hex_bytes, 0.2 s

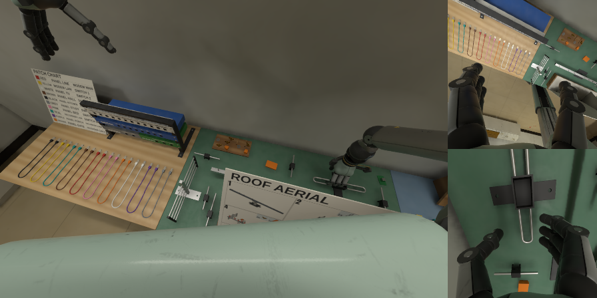R 530 766 312, 7 100 -3, -26 -2 -97, 63, tips 0 -43 145, 23 37 147, 0 37 147, -23 37 147. L -364 225 434, 0 100 0, 100 0 7, 126, tips 0 76 145, 23 -74 147, 0 -74 147, -23 -74 147. Base. Camera 845, 0 85 52, 100 0 0

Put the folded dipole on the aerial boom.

96F84182981D7847E686A80081F80C800800800800800800800800800800800800800800800000800800800800800800800800800800800800800800800
